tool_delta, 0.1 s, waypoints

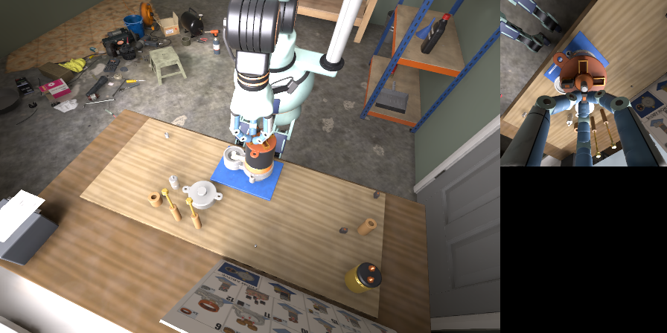R 22 436 392, 4 100 -2, -11 -1 -99, 5, tips 0 -11 146, 9 7 146, -8 5 145. Base. Camera 1438, 3 82 57, 100 -4 0

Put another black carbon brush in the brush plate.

R500500499500500500495t500502499i498497499m502499500 B499500500
